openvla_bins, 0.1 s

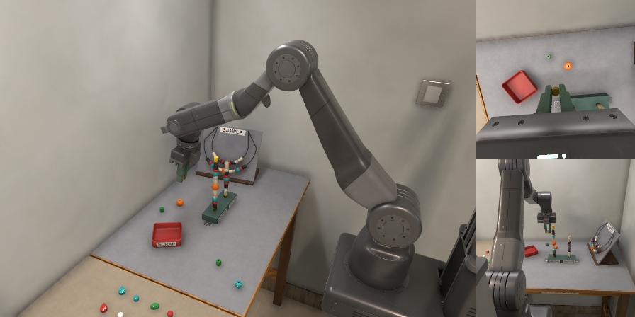R -187 61 1136, -22 83 51, 40 -41 82, 13. Base. Camera 748, 5 -88 -47

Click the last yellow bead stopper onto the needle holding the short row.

142 118 132 128 128 128 0 128 128 128
